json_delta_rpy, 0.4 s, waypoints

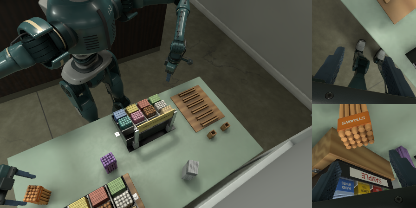R 295 -588 183, 41 29 -86, -57 82 0, 76. L 373 245 121, -1 0 -100, 21 -98 0, 60. Base. Camera 668 -464 957, -24 49 -83, 81 58 10

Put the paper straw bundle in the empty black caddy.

{"right": {"position": {"x": -2.5, "y": -6.2, "z": -10.0}, "rotation": {"roll": -0.4, "pitch": 0.0, "yaw": 0.9}}, "left": {"position": {"x": -0.2, "y": 0.2, "z": -0.4}}, "base": {"forward": 0.0, "left": 0.1, "turn_left": 0.0}}
